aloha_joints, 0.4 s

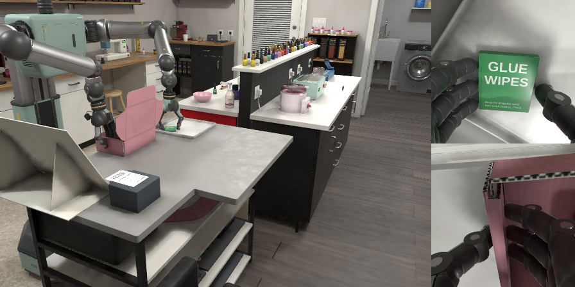R joints 93 34 -114 113 -66 -15 76, 489 -153 46, 17 0 -99, 0 100 0, 4, tips 0 -13 145, 23 9 147, 0 9 146, -23 9 146. L joints 95 32 -122 89 -60 6 2, 558 213 21, -1 -2 -100, 82 57 -2, 56, tips 0 41 145, 23 -34 147, 0 -33 147, -23 -33 147. Torso joints 742. Base. Camera 1508 -1204 588, -41 84 -36, 90 44 1
[1.661, 0.554, -2.132, 1.545, -1.044, 0.104, 0.033, 0.44, 0.000, 0.041, 0.145, 0.023, -0.034, 0.147, 0.000, -0.033, 0.147, -0.023, -0.033, 0.147, 1.622, 0.599, -1.986, 1.964, -1.152, -0.270, 1.324, 0.03, 0.000, -0.013, 0.145, 0.023, 0.009, 0.147, 0.000, 0.009, 0.146, -0.023, 0.009, 0.146, 0.742, 0.000, 0.000, 0.000]

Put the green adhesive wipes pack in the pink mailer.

[1.630, 0.541, -2.138, 1.509, -1.025, 0.108, 0.016, 0.30, 0.000, 0.037, 0.145, 0.023, -0.029, 0.147, 0.000, -0.026, 0.147, -0.023, -0.025, 0.147, 1.622, 0.595, -1.986, 1.954, -1.152, -0.264, 1.319, 0.00, 0.000, 0.007, 0.135, 0.023, -0.002, 0.142, 0.000, -0.006, 0.139, -0.023, 0.000, 0.143, 0.741, 0.000, 0.000, 0.000]
